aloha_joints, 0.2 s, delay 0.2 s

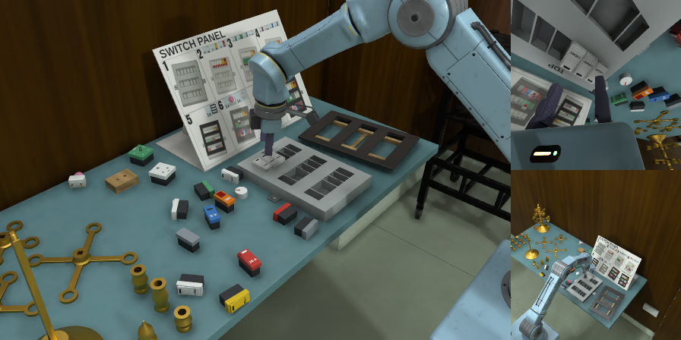R joints -3 46 4 81 -19 62 -61, 661 63 901, 2 3 -100, -79 62 1, 53. Torso joints 484. Camera 52 750 1475, 57 -60 -57, -73 -69 0
[-0.050, 0.795, 0.077, 1.407, -0.323, 1.078, -1.073, 0.73, 0.484]

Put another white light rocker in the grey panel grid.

[-0.204, 0.834, -0.092, 1.319, -0.193, 1.085, -0.491, 0.73, 0.484]
